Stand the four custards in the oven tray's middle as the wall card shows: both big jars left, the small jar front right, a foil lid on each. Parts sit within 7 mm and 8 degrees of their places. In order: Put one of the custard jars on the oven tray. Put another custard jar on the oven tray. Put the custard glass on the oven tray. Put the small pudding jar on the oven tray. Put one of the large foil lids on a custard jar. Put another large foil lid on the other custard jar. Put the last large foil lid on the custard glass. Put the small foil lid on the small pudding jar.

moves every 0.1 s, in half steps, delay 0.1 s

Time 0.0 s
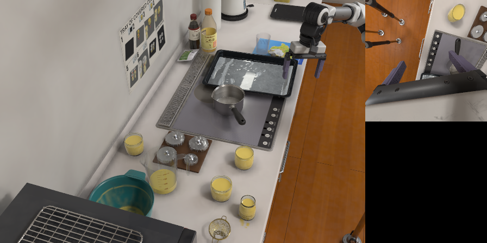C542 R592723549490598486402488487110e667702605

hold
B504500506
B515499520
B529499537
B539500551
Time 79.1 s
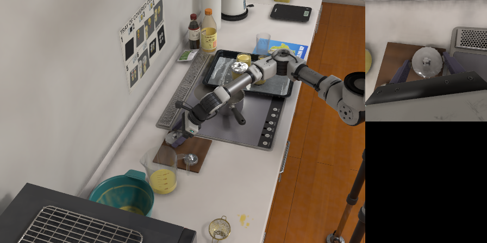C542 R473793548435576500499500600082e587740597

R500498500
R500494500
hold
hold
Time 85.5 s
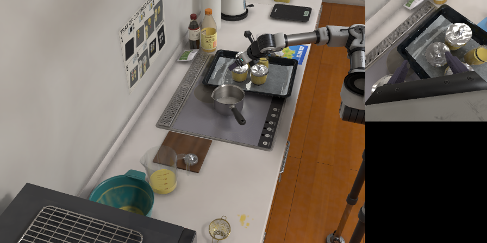C542 R544768632457576549574499567090e659723609

R464504397500474500500
R462504396500472500500
R459506396498472499500
R458508398498472499500
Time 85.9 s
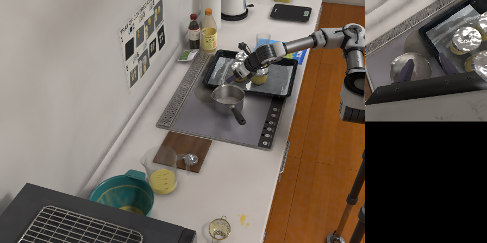C542 R536769609448576539559499580065e652723611

R458508398498470499500e449498505
R458506398500470500500e448496504
R458506398500470500500e437502501
R455506398497472500500e433506501
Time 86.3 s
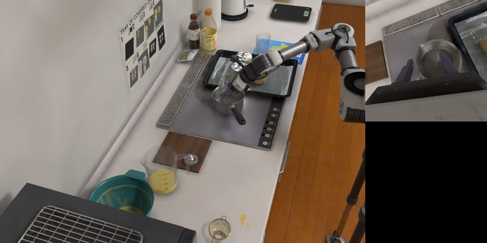C542 R526770587442577527540499591065e640723612

R455508398497472500500e426504496
R454512400500472500500e423504494
R453516401500472500500e423506491
R453520401500474500500
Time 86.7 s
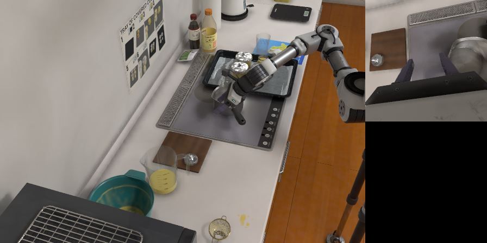C542 R516773564438577513520499598065e623724610

R453522404500476500500
R452522406498478499500
R452526406498478499500
R449526406500480500500
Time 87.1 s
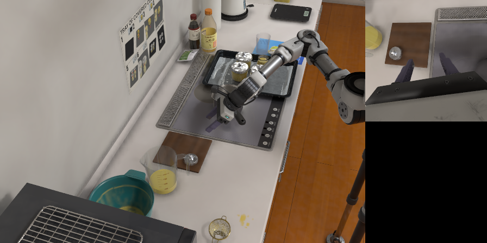C542 R505778543437578502503500600065e604727605

R450524409499482502500
R456522418499486502500
R462520433500488500500e441510465
R472514450500492500500e457504471
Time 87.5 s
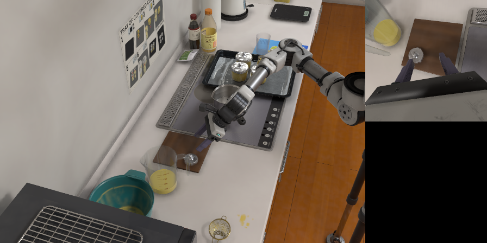C542 R495783525437578494490500600065e588731597

R482508467500496500500
R492504484
hold
hold
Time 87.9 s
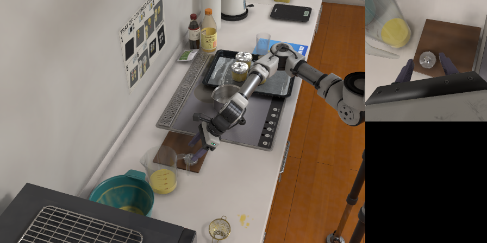C542 R491785519438578492487499599065e584731594

R500500500
hold
hold
R493518500499504502500
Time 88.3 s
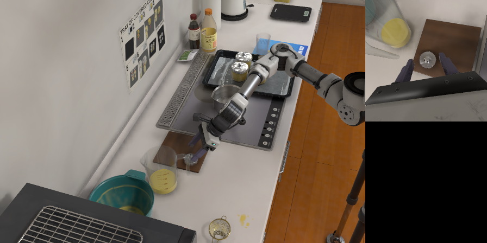C542 R491785519438578492487500599065e584731594

R484534498499508502500
R486538499500506500500
R493532500
R500520500
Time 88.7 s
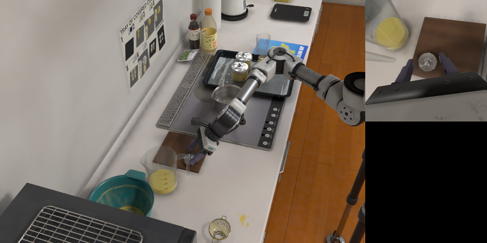C542 R489791519437577494491500600065e581736593

R500506500
hold
R500498500500500500497
hold
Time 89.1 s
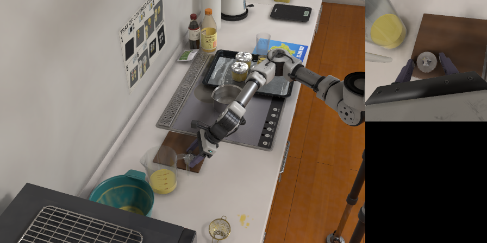C542 R489793519437577494491500600065e581737593

R500500500
R500500500500500500496
hold
R500500500500500500497
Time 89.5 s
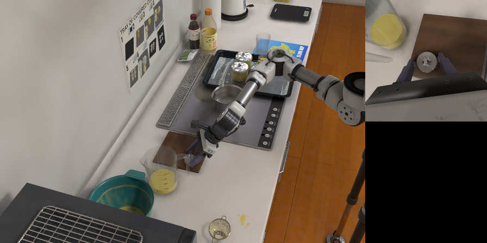C542 R489793519437577494491500600061e581737593

hold
R500500500500500500497
hold
hold
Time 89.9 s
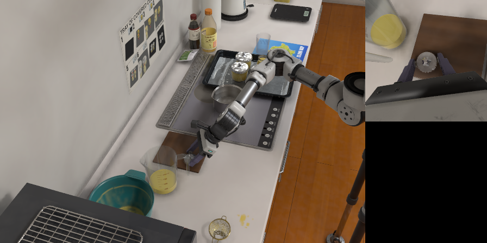C542 R489793519437577494491500600056e581737593

hold
R500498500
R500496500
hold
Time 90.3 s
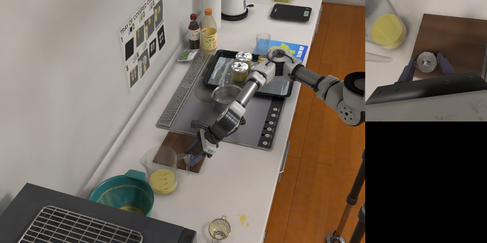C542 R489793519437577494491500600056e581736593

hold
hold
R503482510500502500500
R505464524500504500500
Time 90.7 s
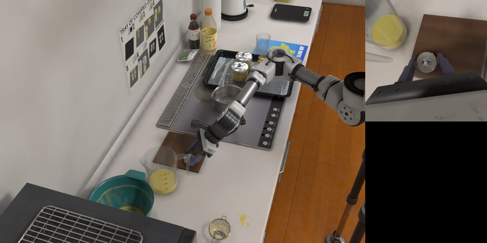C542 R489792519437577495491500600056e582735593

R515456548500506500500
R524458569500510500500e555470537
R531466587500514500500e565472540
R535472595500516500500e572480540
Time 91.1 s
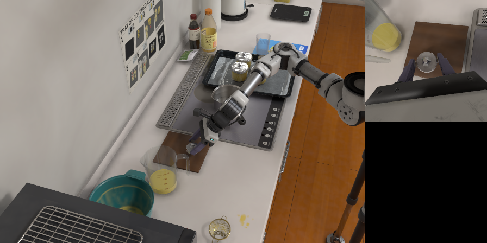C542 R493783531436577498497500600056e592730600

R537476599498518499500e578484539
R539476600498520499500e575486533
R541476597500522500500e574482527
R544476596500524500500
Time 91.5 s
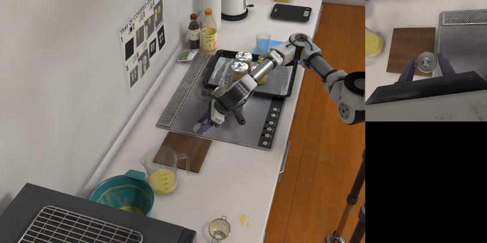C542 R501777552437577507512501599056e609726608

R547476596501526498500
R548476597501526498500
R551480596500526500500
R555482594500528500500
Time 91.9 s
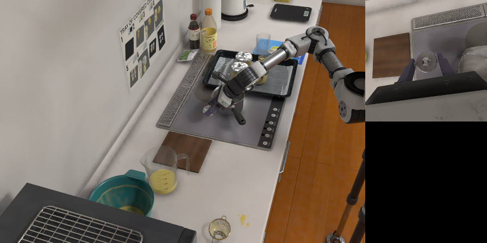C542 R512772573440577519530501595056e626723611

R556486593501530498500
R558490594501530498500
R562492592500530500500e571490497
R564492589500530500500e572490496
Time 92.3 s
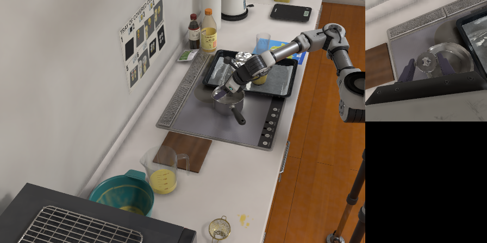C542 R525769594445578531550501586056e642722611

R565492587500528500500e567492492
R568492587501528498500
R571494586501528498500
R570494583500528500500
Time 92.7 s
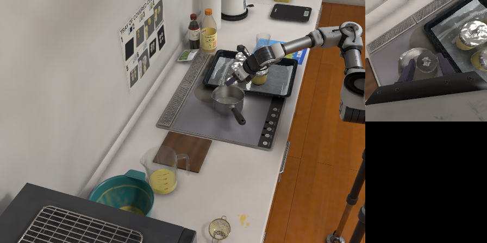C542 R540767613454578542568500574056e657720609

R573492580500528500500
R576492580500526500500
R580494578500524500500
R579496575501522498500
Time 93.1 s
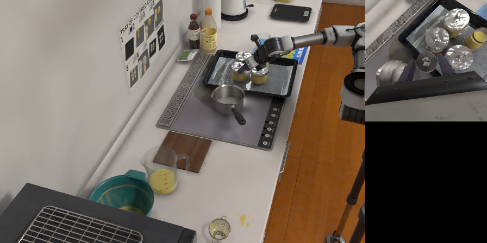C542 R556766630463578551581501559056e671721605

R580498573501520498500
R580502570500518500500
R571504562500516500500
R562506550501512498500
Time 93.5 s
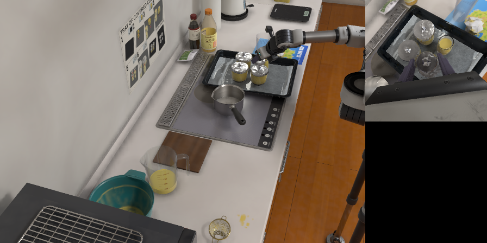C542 R574766646470578556589501546056e682723600

R546506536500508500500
R530506524500504500500e518498489
R515504513
hold
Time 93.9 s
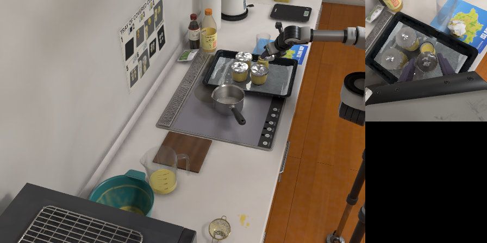C542 R583767653474578557591500542056e687723597

hold
hold
hold
hold
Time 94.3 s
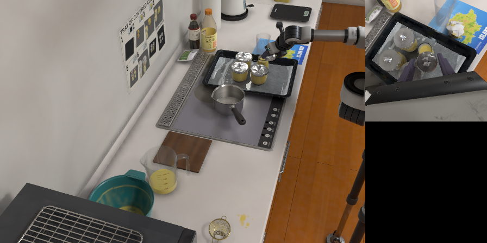C542 R583767653474578557591500542056e687723597

hold
R490504517
R480508535
R477516542
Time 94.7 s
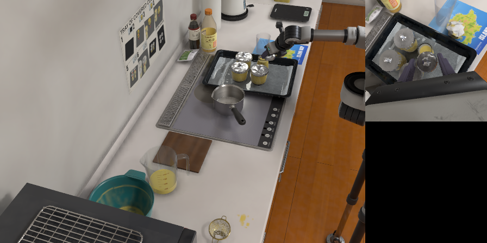C542 R582768656474578557591500542056e684724599

R478520541
R487522525
R494522508
R499520502
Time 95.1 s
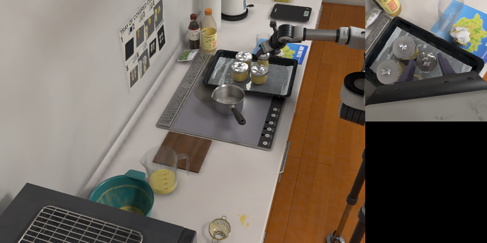C542 R578772662474578557591500542056e680727602

R500518500502500501509
R500512500
hold
hold
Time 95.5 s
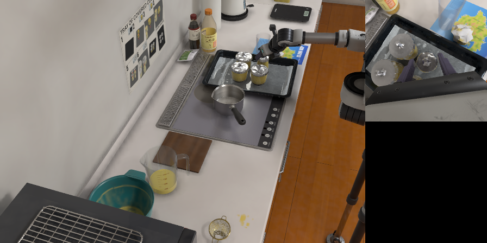C542 R578775663473577558591500542065e680728602

hold
hold
R500482500
R501464498
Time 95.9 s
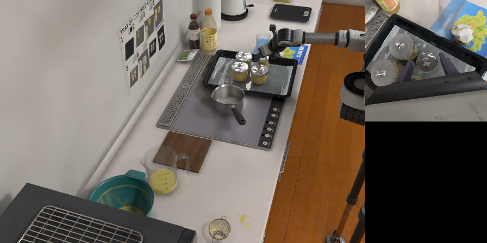C542 R578775662473577558591500542065e680728602

R505446494
R507434488
R514430471
R520434455
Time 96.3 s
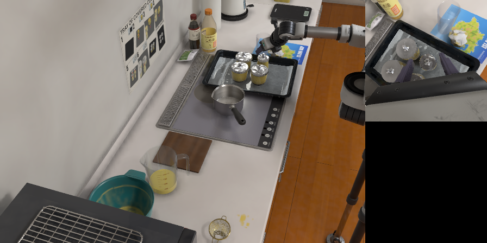C542 R579762660473577558591500542065e682721600

R521444454
R518456461
R514470471
R510478480
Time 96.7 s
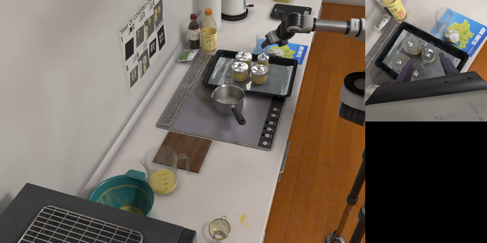C542 R583751651473577558591500542065e687715595

R504488491
hold
hold
hold
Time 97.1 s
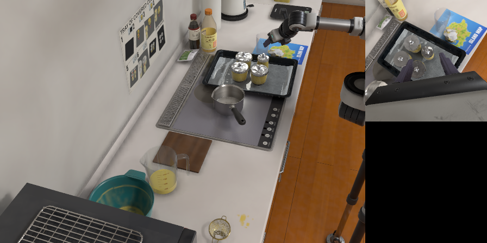C542 R584749649473577558591500542065e687715595

hold
hold
hold
hold
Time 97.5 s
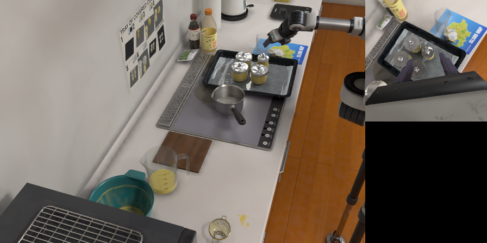C542 R584749649473577558591500542065e687715595

hold
hold
hold
hold
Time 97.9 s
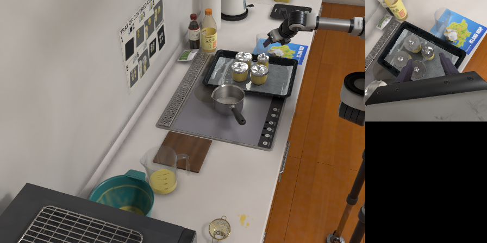C542 R584749649473577558591500542065e687715595

hold
hold
hold
hold
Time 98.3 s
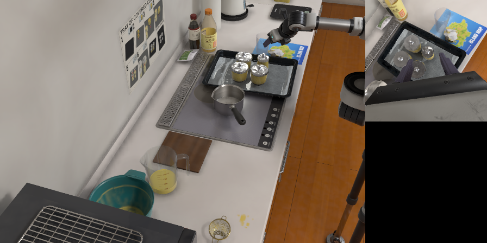C542 R584749649473577558591500542065e687715595

hold
hold
hold
hold
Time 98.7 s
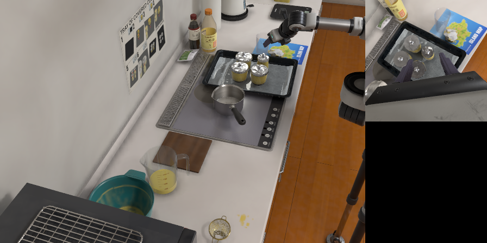C542 R584749649473577558591500542065e687715595

done
